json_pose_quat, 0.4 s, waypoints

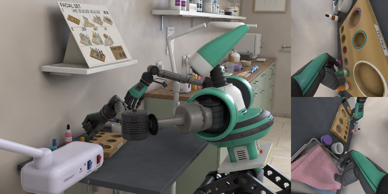R 616 -261 892, 34 -28 -90, 25 95 -20, 26, tips 15 26 124, 21 68 125, 4 67 125, -13 67 122, -27 70 109. L 648 170 835, 42 43 -80, -71 71 2, 19, tips 15 -23 124, 16 -71 126, 6 -44 74, -10 -40 66, -21 -39 59. Base. Camera -240 1652 1343, 38 -91 -18, -92 -39 2
{"right": {"position": [0.616, -0.261, 0.892], "rotation": [0.190, 0.106, 0.968, -0.123], "gripper": 0.026, "thumb": [0.015, 0.026, 0.124], "index": [0.021, 0.068, 0.125], "middle": [0.004, 0.067, 0.125], "ring": [-0.013, 0.067, 0.122], "little": [-0.027, 0.070, 0.109]}, "left": {"position": [0.648, 0.170, 0.835], "rotation": [0.291, -0.360, 0.877, 0.128], "gripper": 0.019, "thumb": [0.015, -0.023, 0.124], "index": [0.016, -0.071, 0.126], "middle": [0.006, -0.044, 0.074], "ring": [-0.010, -0.040, 0.066], "little": [-0.021, -0.039, 0.059]}, "base": [0.000, 0.000, 0.000]}

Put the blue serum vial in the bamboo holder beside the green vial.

{"right": {"position": [0.615, -0.261, 0.892], "index": [0.021, 0.067, 0.125], "ring": [-0.013, 0.068, 0.122], "little": [-0.027, 0.069, 0.109]}, "left": {"position": [0.638, 0.165, 0.870], "rotation": [0.293, -0.346, 0.883, 0.123], "gripper": 0.018, "index": [0.015, -0.070, 0.126], "middle": [0.006, -0.044, 0.075], "ring": [-0.010, -0.040, 0.065], "little": [-0.021, -0.039, 0.060]}}
